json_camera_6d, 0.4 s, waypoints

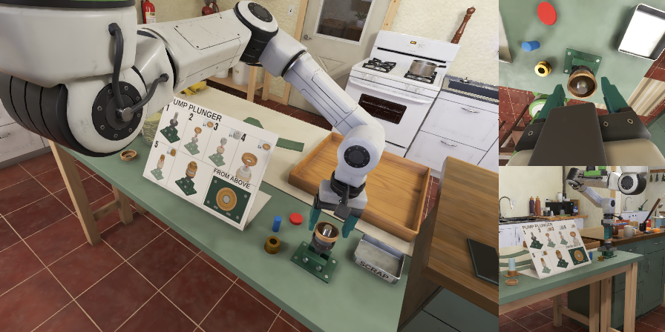R 193 148 635, -10 81 58, 98 19 -9, 71. Base. Camera 609, 11 -81 -58
{"arm": {"position": [0.193, 0.148, 0.635], "rotation": [0.185, -0.555, 0.811, 0.977, 0.192, -0.092], "gripper": 0.071}, "base": [0.000, 0.000, 0.000]}

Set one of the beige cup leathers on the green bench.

{"arm": {"position": [0.191, 0.158, 0.642], "rotation": [0.185, -0.556, 0.811, 0.978, 0.188, -0.095], "gripper": 0.031}, "base": [0.000, 0.000, 0.000]}
